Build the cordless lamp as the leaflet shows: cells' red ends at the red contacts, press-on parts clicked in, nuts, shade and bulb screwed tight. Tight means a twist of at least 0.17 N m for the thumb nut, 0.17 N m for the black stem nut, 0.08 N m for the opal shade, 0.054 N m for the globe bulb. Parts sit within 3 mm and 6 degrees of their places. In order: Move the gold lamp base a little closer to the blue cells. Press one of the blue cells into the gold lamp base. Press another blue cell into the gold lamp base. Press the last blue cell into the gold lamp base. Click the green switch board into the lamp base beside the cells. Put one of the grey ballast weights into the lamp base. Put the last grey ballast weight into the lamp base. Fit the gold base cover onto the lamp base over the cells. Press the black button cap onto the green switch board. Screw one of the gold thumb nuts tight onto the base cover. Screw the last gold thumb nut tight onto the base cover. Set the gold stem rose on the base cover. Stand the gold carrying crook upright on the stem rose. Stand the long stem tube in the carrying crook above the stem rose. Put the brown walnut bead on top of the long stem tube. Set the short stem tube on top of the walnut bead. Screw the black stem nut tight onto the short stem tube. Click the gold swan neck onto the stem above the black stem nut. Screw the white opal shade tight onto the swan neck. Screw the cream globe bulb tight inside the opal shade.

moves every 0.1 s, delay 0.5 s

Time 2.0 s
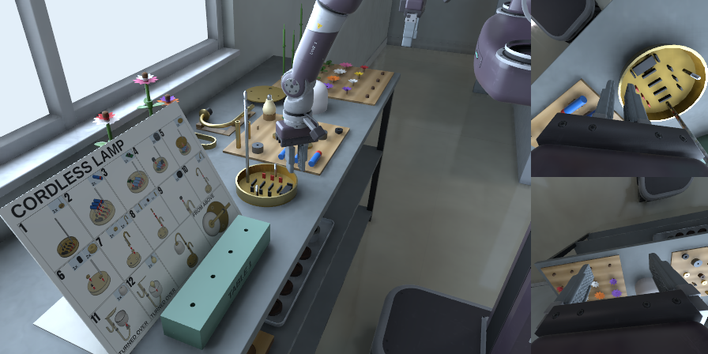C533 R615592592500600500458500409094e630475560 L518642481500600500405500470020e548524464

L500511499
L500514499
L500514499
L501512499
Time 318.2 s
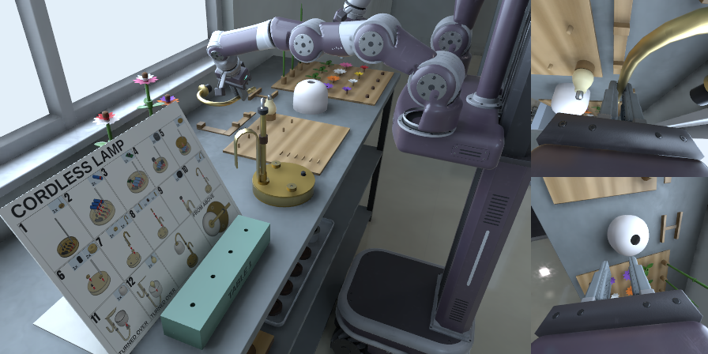C533 R558603595474596512412471538032e623505565 L481628573519584551417486554012e529567511

Re500500500 L498450498507524524500e508483492
L499455499507521521500
L499462499506518518500
L499472499504513513500
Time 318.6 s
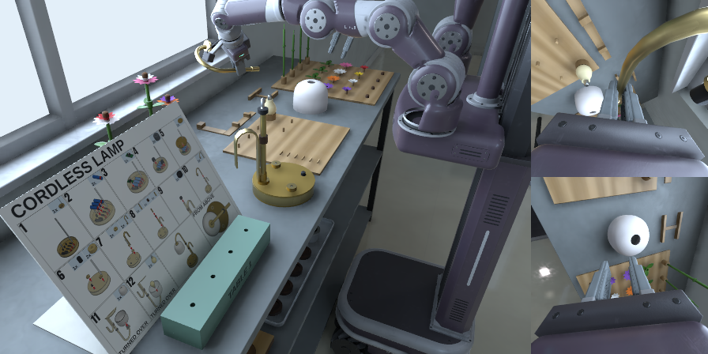C533 R558603595474596512412471538032e622505565 L480606573509583555454455576012e535553507

L500481499502509508500
L501491499501504504500
L500497499501501501500
hold
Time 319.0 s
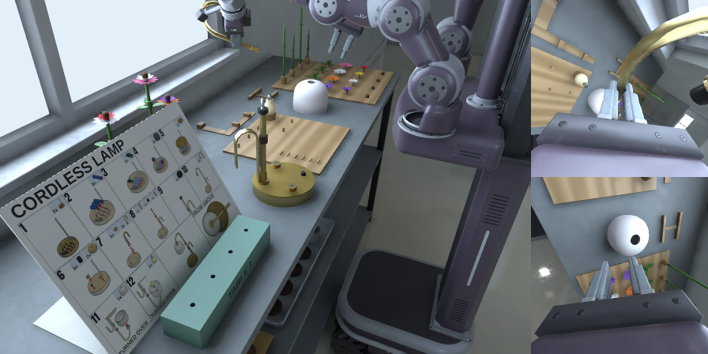C533 R558603595474596512412471538032e623505565 L479583572500578562506438578012e539544503

L501499500
B499500501
B495503508
B487508522
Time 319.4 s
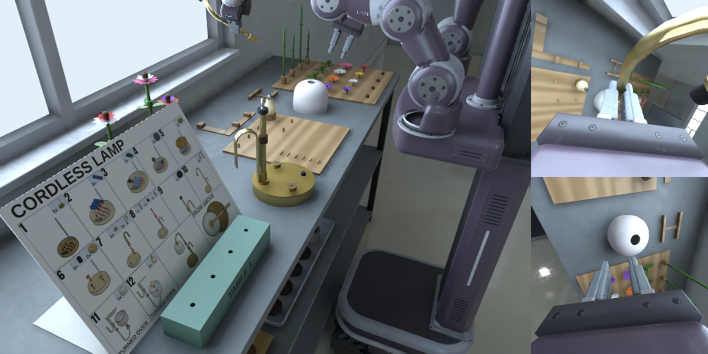C533 R558603595474596512412471538032e623505565 L478577572499577564522438575012e539543503

B478513538
B469517551
B463521560
B459523566
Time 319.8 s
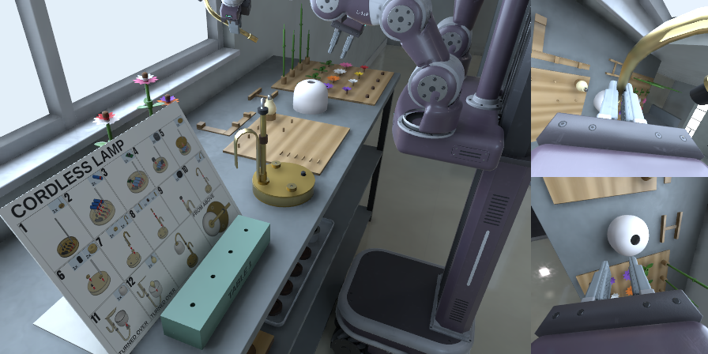C533 R557603594474596512412471538032e623505564 L478577571499577564521437575012e540543501

B459522568
B460521567
B463520561
B468518552
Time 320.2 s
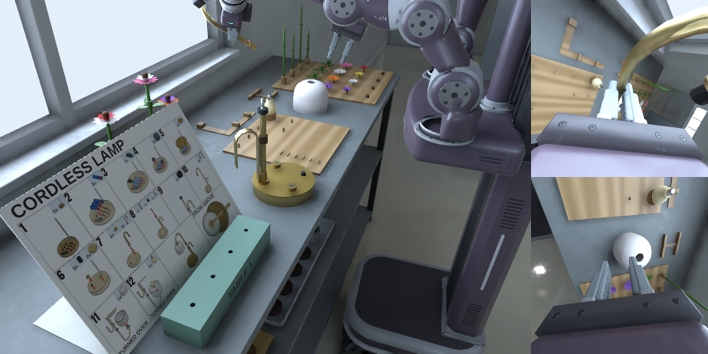C533 R555603579472596509409471528032e624505556 L478577548492577564513437577012e547542485

L501499501500500501500 B477513539
B486508525
hold
hold
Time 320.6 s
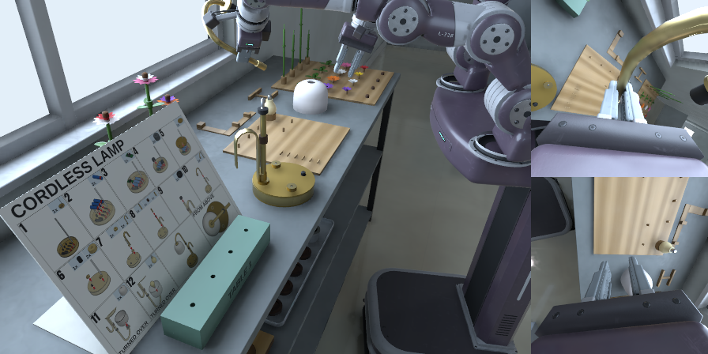C533 R557603542471596503405471507032e628505534 L489577494478576561495437578012e572543446

hold
hold
hold
hold
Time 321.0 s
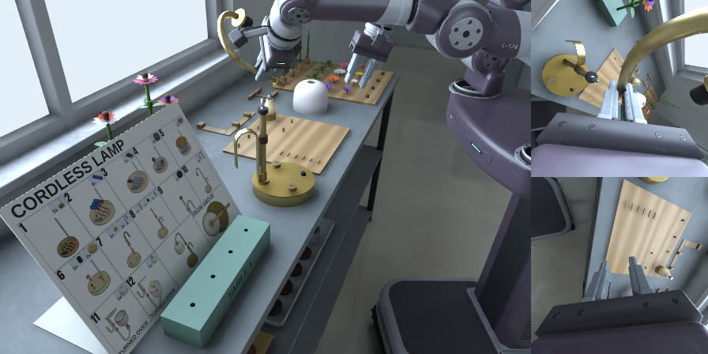C533 R560603526471596501404471497032e631505528 L498576472471576558488437576012e582543436

hold
hold
hold
hold
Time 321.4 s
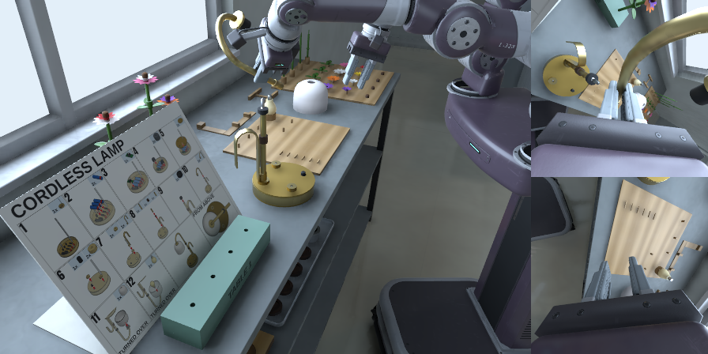C533 R559603527471596500404471497032e631505528 L497577473472576558488437577012e582543436

R491496496502496506500 L502495499499507507500
R479492492504491512500 L501492499498514515500
R467487487506486519500 L501489498497522522500
R460483484506482524540e496501497 L501485498496528527500e504497494
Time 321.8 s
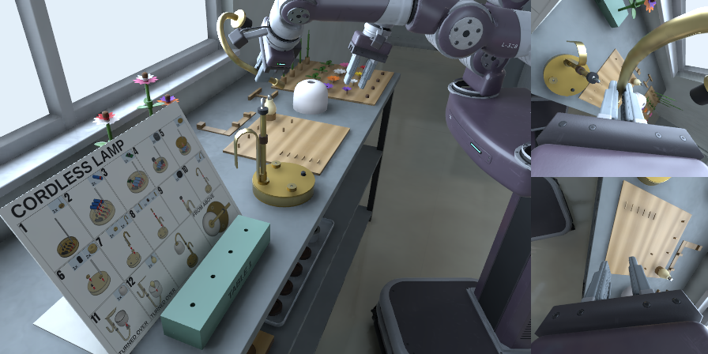C533 R559603527471596500404471497032e631505528 L497577473472576558488437577012e582543436

R466482483504484522540e495499498 L501484498496529530500
R476484486501488517540 L501485498496529530500
R481485487499489515522e497499500 L502485498496530530500e495503493
R482485487499488515500 L502485498496531530500e492500492
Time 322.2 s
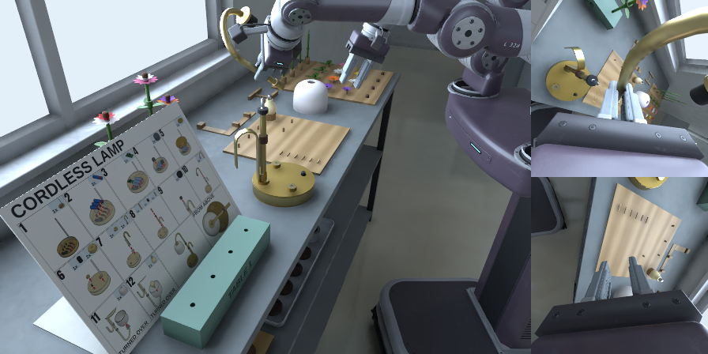C533 R553601525460591501409460487032e631506527 L497575472469573561509439579012e583543435

R483480480496483517500 L502487499496528528500e490503493
R485474475493479520500 L503490499497524524500e490506495
R495474476490476518500e492498502 L502498499498515515500e494503496
R507477480487475515500 L502508500499506506500
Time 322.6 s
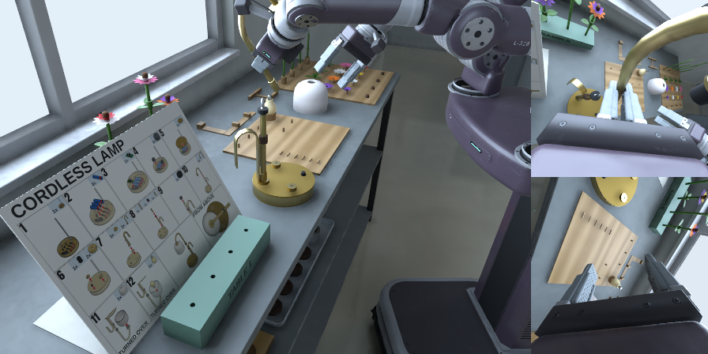C533 R539594518435576494430437467093e629505527 L497569471468563570566462565012e584542431

R521479490483475510500 L502507501
R532481501481476506500
R535486511483482502500
R532490517486488499500
